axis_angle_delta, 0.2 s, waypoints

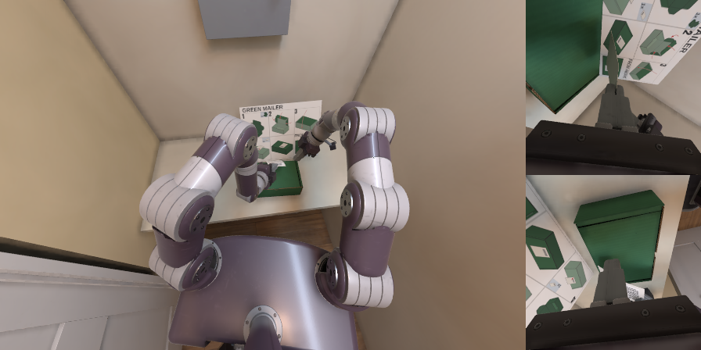R 538 -100 1037, -4 37 -93, -99 -16 -2, 0. L 478 4 1038, 82 -36 -45, 50 7 86, 0. Base. Camera 13 5 1690, 54 5 -84, 10 -100 0

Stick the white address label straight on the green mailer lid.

right position: 0.0 0.1 0.0; rotation: 0.25 -0.95 0.17 0.1
left position: 0.2 -0.7 -0.2; rotation: -0.89 -0.44 -0.08 0.4; gripper: 0.0
base: 0.0 0.0 0.0
